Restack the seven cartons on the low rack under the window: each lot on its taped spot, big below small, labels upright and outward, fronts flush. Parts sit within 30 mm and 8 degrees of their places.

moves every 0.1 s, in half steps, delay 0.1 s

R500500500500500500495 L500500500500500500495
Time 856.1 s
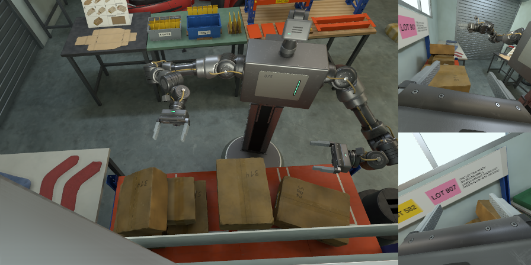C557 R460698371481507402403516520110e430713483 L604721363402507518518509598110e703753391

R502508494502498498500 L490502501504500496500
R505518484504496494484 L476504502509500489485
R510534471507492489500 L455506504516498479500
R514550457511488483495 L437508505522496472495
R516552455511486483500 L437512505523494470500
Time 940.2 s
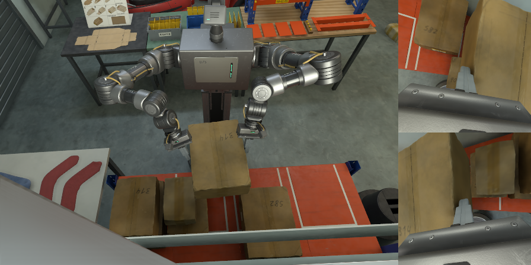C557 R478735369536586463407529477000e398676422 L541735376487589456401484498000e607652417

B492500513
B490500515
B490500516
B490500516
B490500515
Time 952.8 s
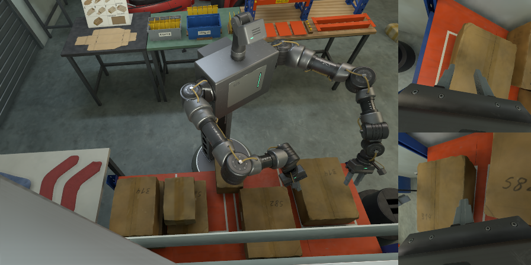C557 R603781346546584472414535464000e518704340 L664783352482585451404475491052e670699445

R440434453506472499500e389456461 L406446468495478510500
R440434455506472499500 L408448468495480510523
R436434453506470499500 L402446468497480510500
R432434452506472499500 L400446466497480510519
R438438455508474497500 L404448468497480510500
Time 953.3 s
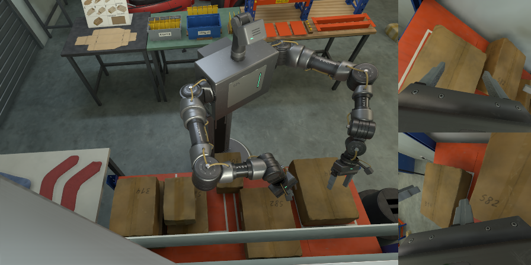C557 R589767335551585486424538447000e496696333 L643771345485583446409467476096e668694441

R445444459506476497500 L420454473497482508508
R460458469504482498500 L439464481498486506500
R474470480502488500500 L461476487498490504500
R487486491 L481488492
hold
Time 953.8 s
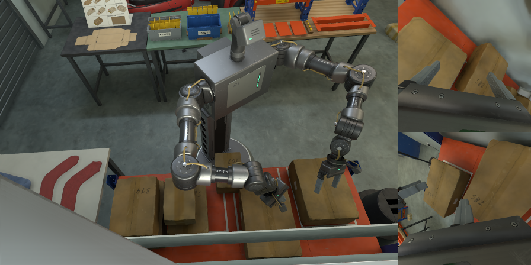C557 R577755327554584498434541437000e479690333 L627762340488581442414462465110e661689434

L500500500
hold
R500500500
hold
hold
B493500495
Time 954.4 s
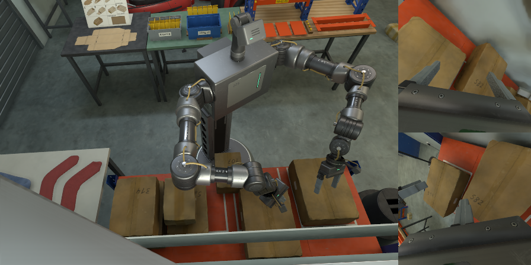C557 R577755327554584498434541438000e479690333 L627762340487581442414462466110e661689434

B481500485
B467501473
R489492509 L489492507 B455502462
B445502454
R487492511 L485490511 B438503451
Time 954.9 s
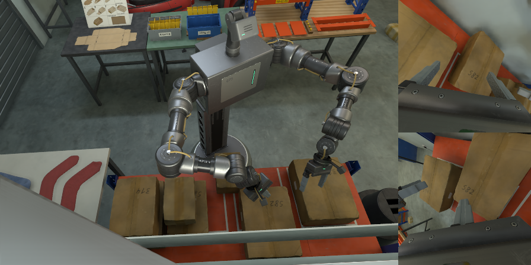C557 R558756335553584494428541444000e463690347 L608763343482581444412462473110e652689436

B434503448
B434503448
B438503452
B445502456
B454502464
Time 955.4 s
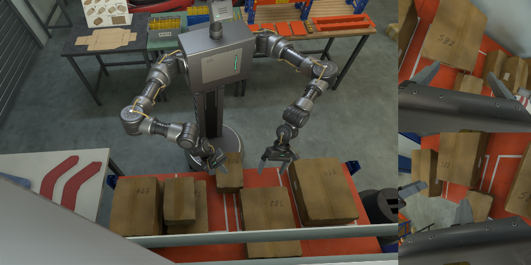C557 R512755365552584483419541458000e419690397 L563762363472581448408462491110e622690444

B465501473
L504502498 B478501483
R508502495 L508504495 B493500492
B506500490
R507506491 B519500478
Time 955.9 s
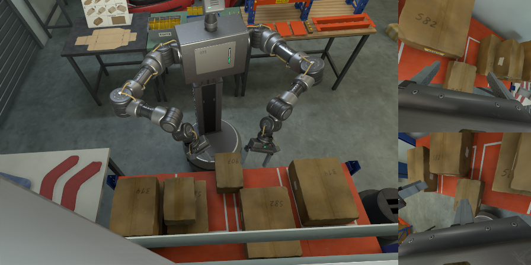C557 R501755374550584480417541463000e410690412 L551761369469580449408462497110e615690446

B530499461
R490504495 L490502495 B539499446
B547498436
R492502497 B553497428
L498502498 B556496423
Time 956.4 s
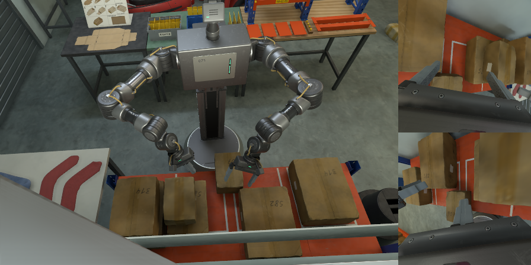C557 R477755359546584472412541478000e397690411 L526762346461580455408462512110e605690417

B557496423
L498498502 B557496425
B553497430
B547497437
L502498502 B539498448
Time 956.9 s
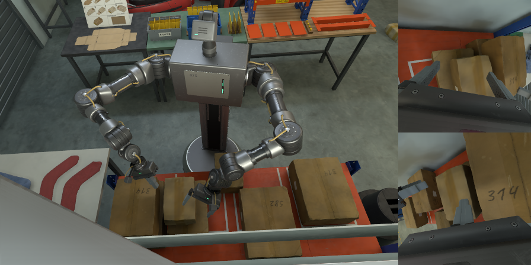C557 R435756342538584461409541502000e371690416 L479762317451581467415462535110e573690365

B530498460
B519499475
R508496503 L508496505
L510496505
hold
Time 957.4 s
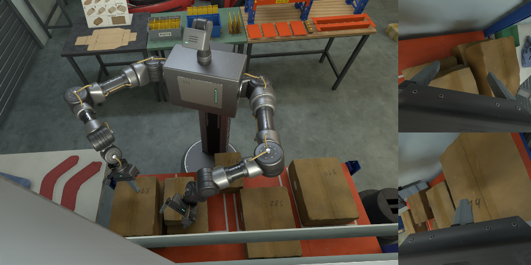C557 R418756340534584457410542511000e360690420 L459762310448581473418462544110e554690344

hold
hold
hold
hold
hold
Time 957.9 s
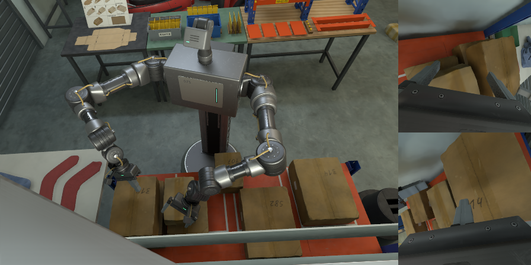C557 R419756340533584457410541511000e360690419 L460762310448581473419462544110e555690345

hold
hold
hold
R486502495500496498500 L488498505500498500500
R473504490500492498500 L475492514502494502500
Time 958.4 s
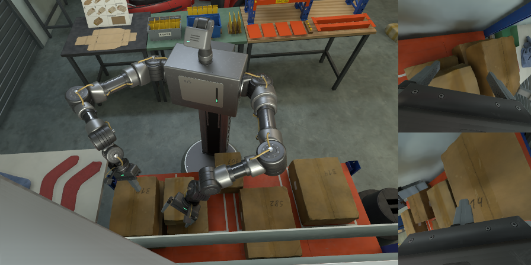C557 R419755340533584457410541511000e360690419 L460762311448581472419462544110e555690345

R451506482500488498500 L458486527502490504500
R436508477502482496500 L445482536503486506500
R420510469502478494500 L428478544503484506500
R413512465502474494500 L420478548503482506500
R407516462502474494500 L416474549503480508500
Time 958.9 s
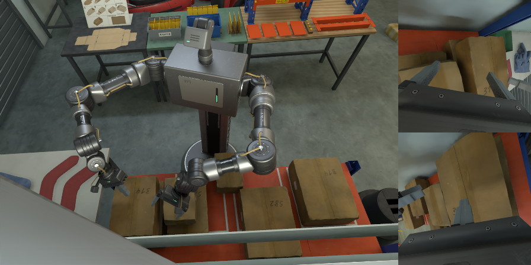C557 R405757334542583464410544498000e359691420 L448758318447579469416457534110e546689345

R407514462502474494500 L420476550505480508500
R414512467502476496500 L426476544503482506500e424484524
R426508470500480496500 L437480539503484506500
R444504477500486498500 L451484530502488504500
R461502483500490500500 L468490521502490504500
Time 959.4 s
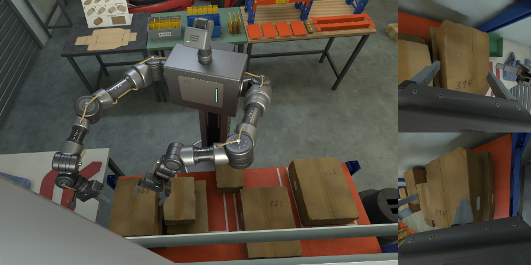C557 R382761326553581476415549480000e376692403 L428752330448577463415451518110e525686351

R481500490500494500500 L483494513
hold
hold
hold
R502514502 L504514498500502500500
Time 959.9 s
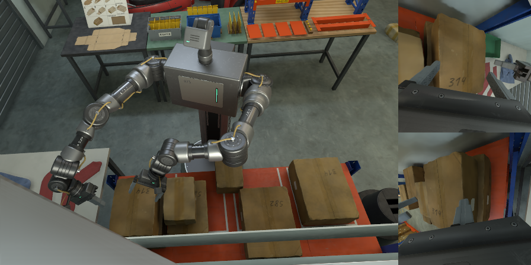C557 R380761325554581477416549478000e380694400 L426751332448577462415450516110e522686352

R504530502500502502500 L504530498
R506550502 L504550498
R504558500 L498558500
R508562503 L494560500
R512550501 L488550499
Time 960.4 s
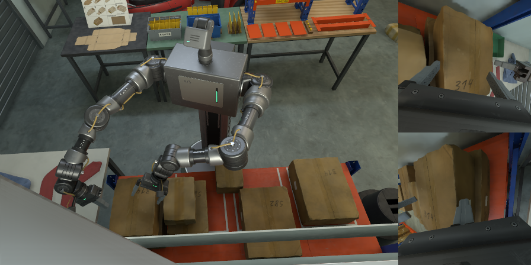C557 R381771325553582477415549479000e379699400 L426761332448577462415450517110e522692352

R518530501 L484530501
R520512502 L482512503
R518500499 L484500503
R514498499 L484498503
R518496497 L480496504
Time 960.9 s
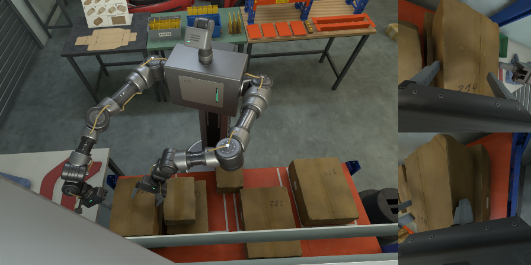C557 R384776325552582476415548480000e378702401 L424767331450577462414452516110e518697353

R522490498 L478488504
R522470498 L478468504
R522450500 L478444504
R524436500 L479432506499504510500e504462502
R526442502 L483436509
